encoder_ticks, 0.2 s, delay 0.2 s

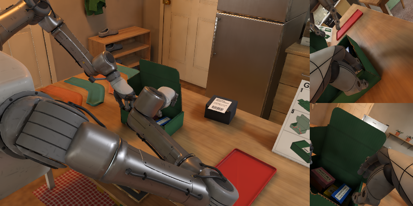R joints 40 44 -58 126 1 -70 77, 624 -73 145, 39 23 -89, 89 15 43, 45, tips 14 20 135, 25 82 135, 6 82 135, -11 82 131. L joints 95 53 -131 98 2 17 65, 611 127 54, 14 0 -99, 0 100 0, 4, tips 17 -41 134, 24 -61 136, 6 -60 135, -11 -59 131. Torso joints 739. Base. Camera -106 -634 700, 67 55 -50, 65 -76 3
2504,2543,1391,3483,2064,1253,2920,45,14,20,135,25,82,135,6,82,135,-11,82,131,3132,2649,559,3160,2071,2243,2788,4,17,-41,134,24,-61,136,6,-60,135,-11,-59,131,739,0,0,2048

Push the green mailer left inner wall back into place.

2504,2543,1391,3483,2063,1252,2920,40,14,24,134,25,80,136,6,79,135,-11,79,131,3131,2649,559,3160,2070,2242,2787,6,17,-39,134,24,-62,136,6,-61,135,-11,-60,131,739,0,0,2048
